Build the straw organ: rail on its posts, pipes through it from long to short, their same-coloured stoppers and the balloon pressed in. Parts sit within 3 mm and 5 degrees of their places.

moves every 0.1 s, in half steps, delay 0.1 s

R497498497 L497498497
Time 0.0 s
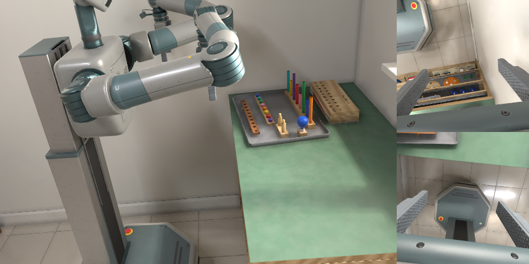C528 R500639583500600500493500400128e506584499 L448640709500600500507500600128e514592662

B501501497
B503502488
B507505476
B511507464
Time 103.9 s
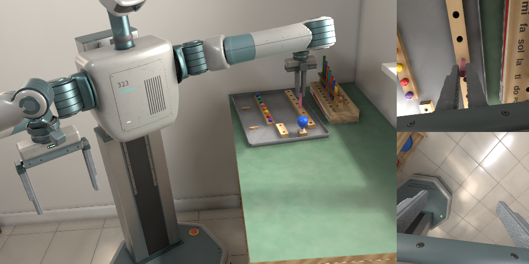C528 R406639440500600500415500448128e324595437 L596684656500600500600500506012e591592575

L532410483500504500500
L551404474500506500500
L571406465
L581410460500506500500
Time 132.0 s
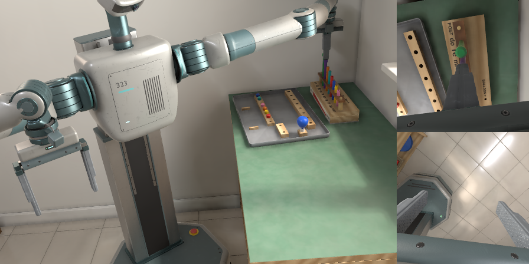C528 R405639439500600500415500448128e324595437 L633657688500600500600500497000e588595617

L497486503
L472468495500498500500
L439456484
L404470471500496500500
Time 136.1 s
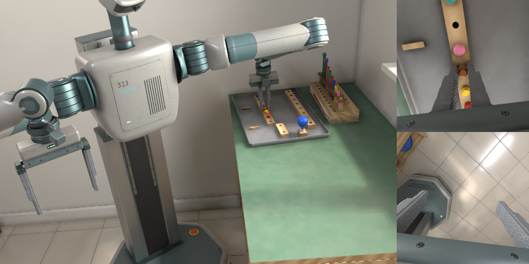C528 R405639440500600500415500448128e324595437 L557703665500600500600500505018e592599597

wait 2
L499482501
L501462501
L514436502
L533418506
L557410512499502499500e500486462
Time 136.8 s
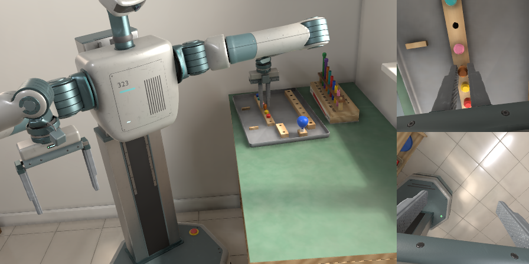C528 R405639440500600500415500448128e324595437 L558696665500600500600500505018e592597593

L578410518
L596416521499504499500
L603422522
L608428522
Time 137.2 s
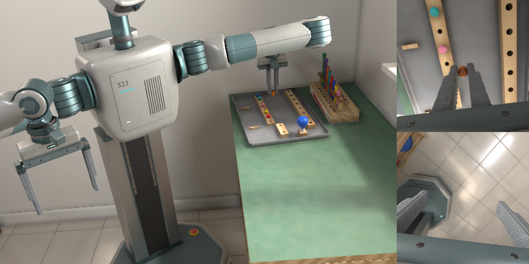C528 R405639440500600500415500448128e324595437 L572681668500600500600500504018e592595588

L610432523500502500500
L613434523
L613436523500504497500
L611436524500504497500
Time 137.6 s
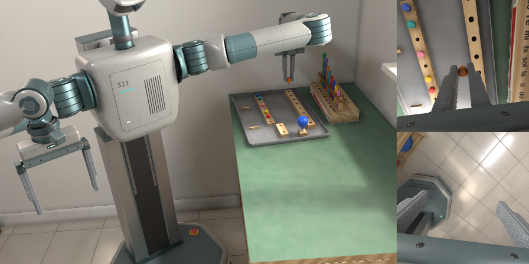C528 R405639440500600500415500448128e324595437 L591669672499600500600501503018e592593589

L611436524
L611436524
L613438523500502497500
L606444522500504497500
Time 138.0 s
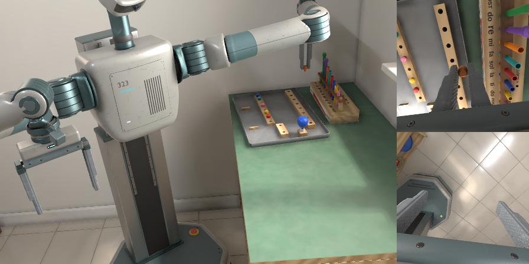C528 R405639440500600500415500448128e324595437 L611658676499600500600501501018e591591595

L598452521
L583466517
L567478516
L550494511
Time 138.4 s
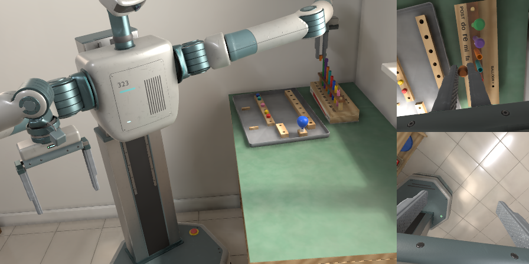C528 R406639440500600500415500448128e324595437 L627651679498600500600502499018e590590605

L533508509500502497500
L517524505
L506532503
L501524501
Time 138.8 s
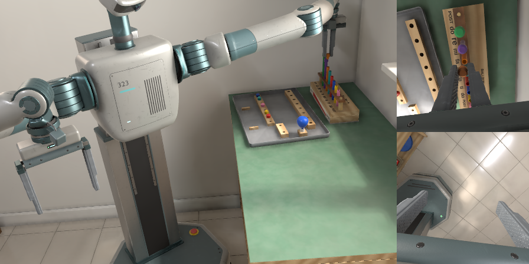C528 R406639440500600500415500448128e324595437 L633653680499600500600501499018e590591608

hold
hold
hold
hold
L497498500
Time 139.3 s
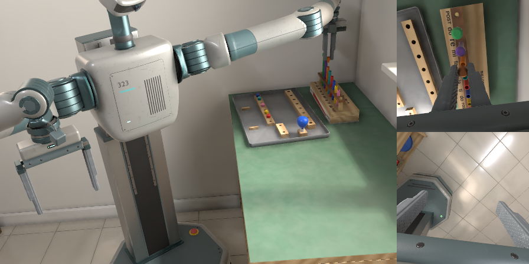C528 R406639440500600500415500448128e324595437 L633656680500600500600500499018e590592608

hold
L496498499
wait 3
L497506500
L499516501
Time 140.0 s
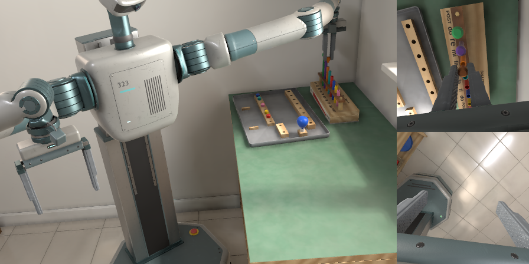C528 R406639440500600500415500448128e324595437 L633656680500600500600500499018e590592608

L499522501
L499522501
L497522500
L496520502
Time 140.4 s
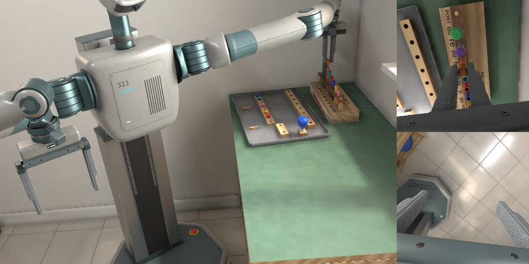C528 R406639440500600500415500448128e324595437 L633660680500600500600500499018e590593608

L497520500
L497518500
L497512500
hold
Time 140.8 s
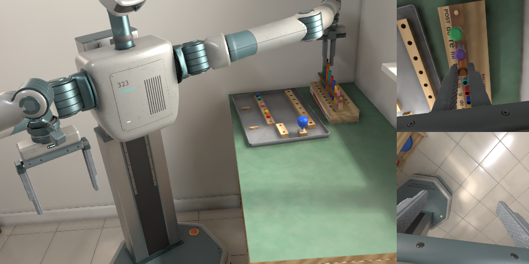C528 R406639440500600500415500448128e324595437 L633663680500600500600500499018e590594608

hold
hold
L499500501500500500510
L499496501
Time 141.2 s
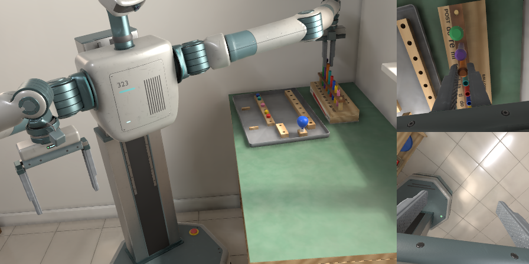C528 R405639440500600500415500448128e324595437 L633663680500600500600500499022e590595607

L499486501e501506499
L497474500e500498497
L497470500e500496500
L497470497
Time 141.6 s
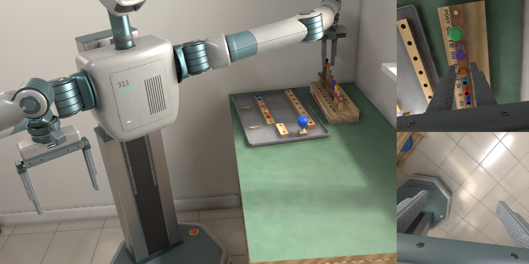C528 R406639440500600500415500448128e324595437 L633662680500600500600500499028e590594607

L499478499
hold
hold
L496498502500500500472
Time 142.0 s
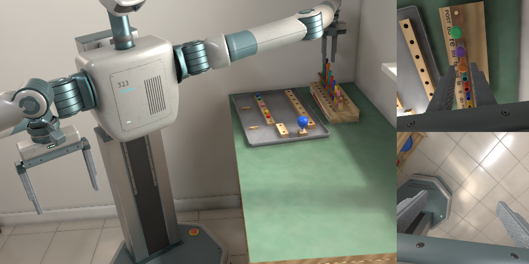C528 R406639440500600500415500448128e324595437 L633658680500600500600500498028e590594607

hold
hold
hold
hold
L499506501
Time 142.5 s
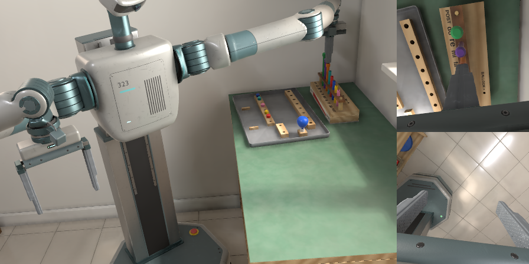C528 R406639440500600500415500448128e324595437 L633659680499600500600501499000e590594607

L499516501
L497524500
L497526500
hold
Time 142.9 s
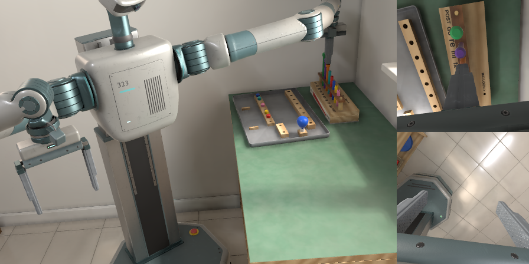C528 R405639440500600500415500448128e324595437 L633660680500600501600500498000e590594607

hold
L502522504
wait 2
L502504504
L499482504
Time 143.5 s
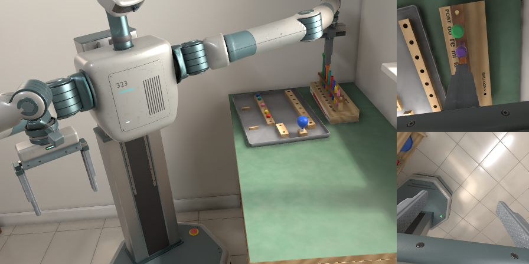C528 R405639439500600500415500448128e324595437 L633660679500600501600500498000e590595607

L479454508497498500500
L451430512
L411444516
L383478520500498500536
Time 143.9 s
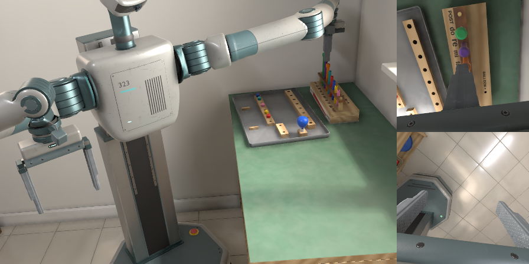C528 R406638440500600500415500448128e324595437 L629653681500600500600500499000e590591606

L369518523500496500500
L369542526
L369556526500496503500
L369560526500496503500
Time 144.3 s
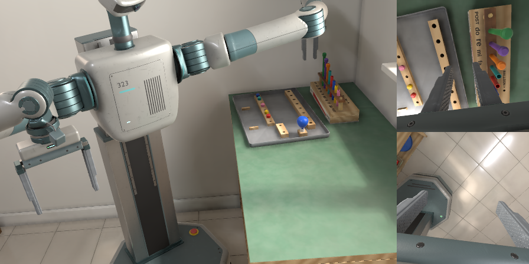C528 R405639440500600500415500448128e324595437 L608656685501600500600499501036e590591602

L369560526e501518514
L369560526e499518521
L371560524500498503500e498520528
L374562524500496503500
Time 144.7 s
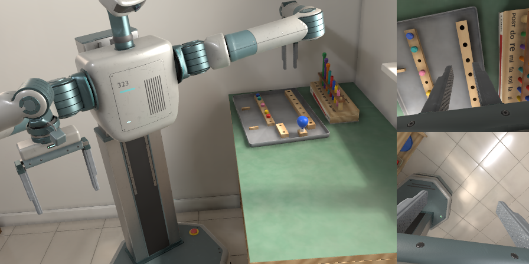C528 R405639440500600500415500448128e324595437 L586667689501600500600499502036e590593606

L378566523
L386568523500496500500
L402566518
L417566516
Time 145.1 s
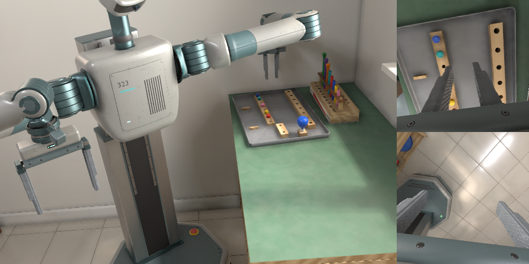C528 R405639440500600500415500448128e324595437 L566678693500600500600500505036e589596615

L440566512
L456566509501498501500
L475560504
L487550502
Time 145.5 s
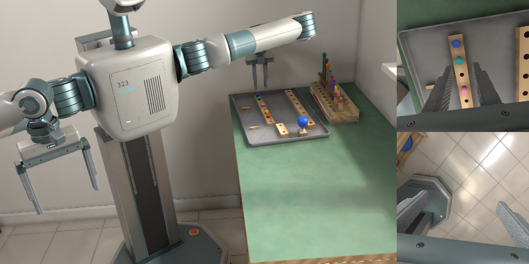C528 R405639440500600500415500448128e324595437 L556690695500600500600500505036e587598621

L496532502
hold
hold
hold
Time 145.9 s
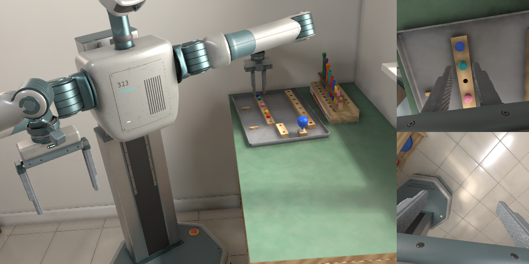C528 R405639440500600500415500448128e324595437 L555695695500600500600500506036e587599622

hold
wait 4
L499512501
L499526501
L499538501
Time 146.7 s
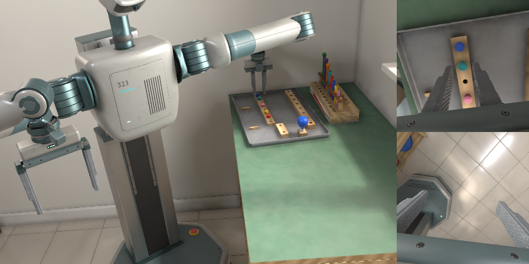C528 R405639440500600500415500448128e324595437 L555697695500600500600500506036e587599623

L499538501
L499526501
hold
hold
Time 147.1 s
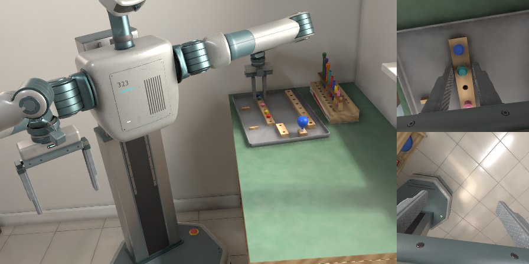C528 R405639440500600500415500448128e324595437 L555702695500600500600500506036e586599625

L497500500500500500464
hold
hold
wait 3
L499482501
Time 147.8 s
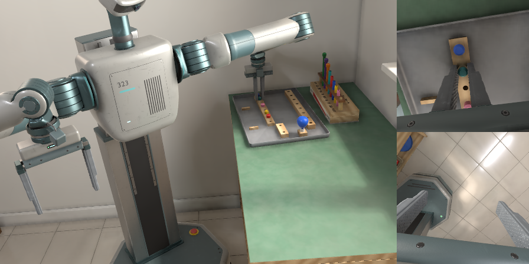C528 R405639440500600500415500448128e324595437 L555702695500600500600500506018e586599625

L500462500
L515434495
L535416489500502500500
L562408481
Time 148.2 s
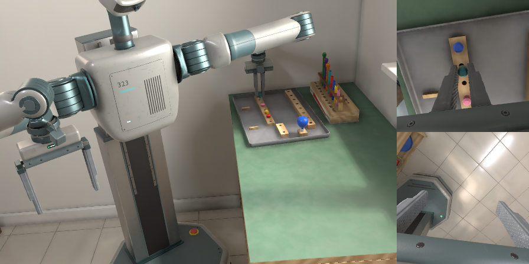C528 R405639440500600500415500448128e324595437 L558694694500600501600500506018e587598620

L583412476497504500500
L598420471
L605428469497504500500
L609432468
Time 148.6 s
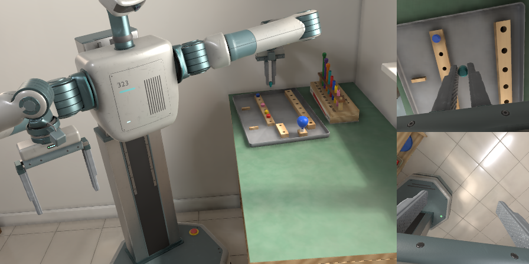C528 R406639440500600500415500448128e324595437 L573679689499600500600501504018e590594609

L611434466501504499500
L612436465e507492446
L613438466501504499500
L613440466
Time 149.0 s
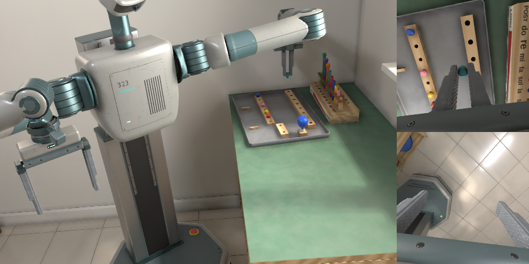C528 R406639440500600500415500448128e324595437 L593668684499600501600501502018e591592600

L613440466499504499500
L613438466
L612440465
L606446468500502497500
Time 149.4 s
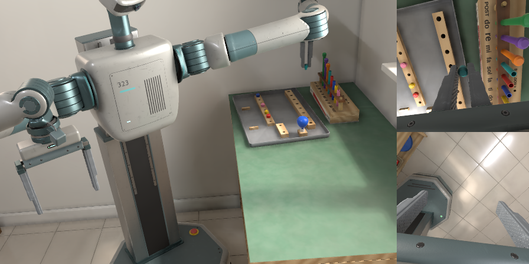C528 R406639440500600500415500448128e324595437 L613658678499600500600501500018e591590596

L597456470500504497500
L583468476
L567480481
L549494485
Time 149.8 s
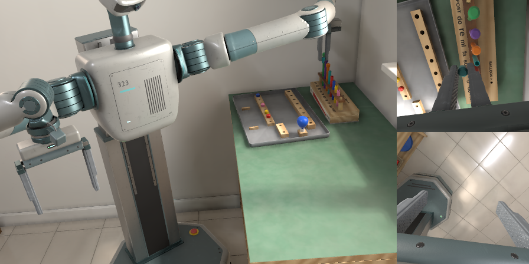C528 R406639440500600500415500448128e324595437 L628652673499600500600501498018e591589598

L535508489
L520524494
L507532498
L499526501
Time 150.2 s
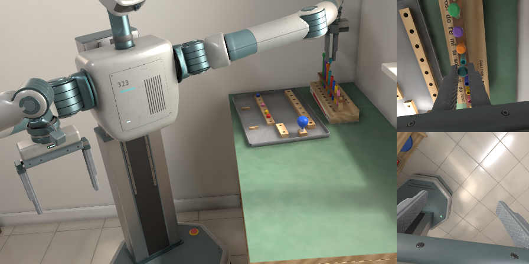C528 R406639440500600500415500448128e324595437 L633656671500600500600500498018e591590599

hold
hold
hold
hold
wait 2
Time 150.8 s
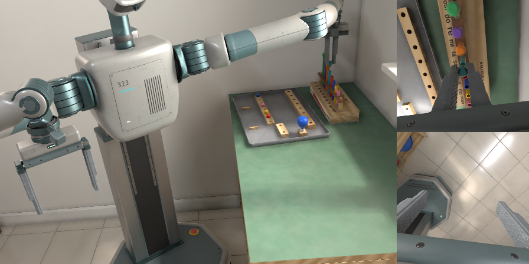C528 R406639440500600500415500448128e324595437 L633658672500600500600500498018e591591598

L497506500
L497516500
L497522500
L499522501
L499520501
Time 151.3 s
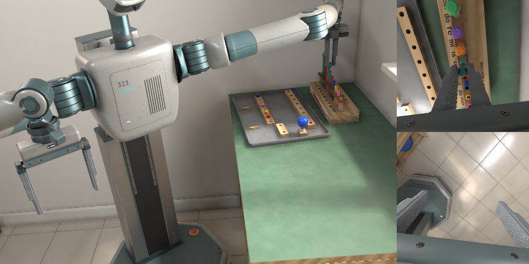C528 R406639440500600500415500448128e324595437 L633661671500600500600500498018e591592598

L497520500
L497518500
L497518500
hold
